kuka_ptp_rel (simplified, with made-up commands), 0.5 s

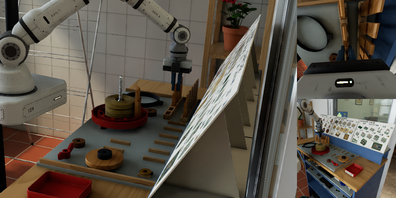R joints -37 46 80 0 53 119, 566 386 108, 1 0 -100, 99 14 1, 11. Torso joints 549. Base. Camera 1111 -1098 604, -39 86 -33, 90 43 6

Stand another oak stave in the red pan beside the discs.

PTP_REL {A1 -0.06, A2 -1.14, A3 -0.20, A4 0.00, A5 1.33, A6 0.06}
GRIP(0.0)
